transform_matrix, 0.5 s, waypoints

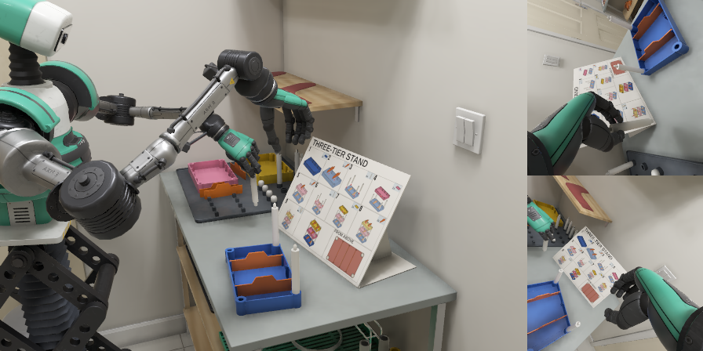R 553 -176 398, 12 10 -99, 75 64 16, 29, tips 15 25 124, 21 69 125, 4 69 125, -12 70 122, -28 72 109. L 524 229 194, 47 31 -83, -51 86 3, 12, tips 15 -30 124, 24 -56 125, 6 -58 125, -10 -42 58, -21 -41 53. Base. Camera 380 -1168 694, 12 93 -34, 99 -14 -4
right matrix: -0.650 0.751 0.120 0.553 0.760 0.641 0.105 -0.176 0.002 0.159 -0.987 0.398; gripper: 0.029; thumb: 0.015 0.025 0.124; index: 0.021 0.069 0.125; middle: 0.004 0.069 0.125; ring: -0.012 0.070 0.122; little: -0.028 0.072 0.109
left matrix: -0.719 -0.515 0.467 0.524 -0.412 0.857 0.310 0.229 -0.560 0.030 -0.828 0.194; gripper: 0.012; thumb: 0.015 -0.030 0.124; index: 0.024 -0.056 0.125; middle: 0.006 -0.058 0.125; ring: -0.010 -0.042 0.058; little: -0.021 -0.041 0.053
base: 0.000 0.000 0.000

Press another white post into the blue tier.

right matrix: -0.650 0.751 0.120 0.553 0.760 0.641 0.105 -0.176 0.002 0.160 -0.987 0.398; gripper: 0.030; index: 0.021 0.069 0.126; little: -0.027 0.072 0.109
left matrix: -0.803 -0.309 0.509 0.485 -0.242 0.950 0.196 0.107 -0.545 0.035 -0.838 0.194; gripper: 0.000; thumb: 0.014 -0.034 0.123; index: 0.024 -0.055 0.124; middle: 0.006 -0.054 0.125; ring: -0.011 -0.042 0.058; little: -0.021 -0.040 0.053
